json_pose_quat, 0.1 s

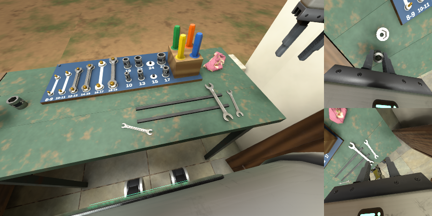R 330 -408 215, 0 0 -100, -51 -86 0, 43. L 463 511 75, 14 -15 -98, -71 -71 0, 24. Base. Head -12 55. Camera 110 -15 390, 56 -12 -82, -21 -98 0
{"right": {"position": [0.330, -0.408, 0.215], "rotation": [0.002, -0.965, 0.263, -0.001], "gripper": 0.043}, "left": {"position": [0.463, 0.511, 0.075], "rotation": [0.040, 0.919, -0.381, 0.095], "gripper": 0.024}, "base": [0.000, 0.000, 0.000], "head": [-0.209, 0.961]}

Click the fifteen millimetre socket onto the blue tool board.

{"left": {"position": [0.470, 0.463, 0.088], "gripper": 0.014}}
